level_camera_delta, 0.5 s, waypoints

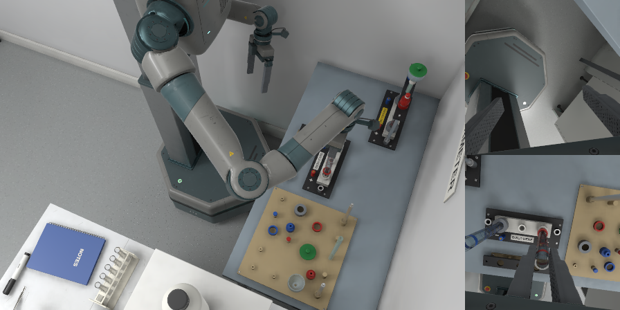R 241 1309 660, -1 100 0, -41 0 -91, 21. L 6 1472 1060, -13 92 -36, 38 -29 -88, 128. Base. Camera 2309, -5 89 45, 100 6 0

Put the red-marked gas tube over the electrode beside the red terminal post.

R500514500500500499479 L500500500500501500500 B500500500
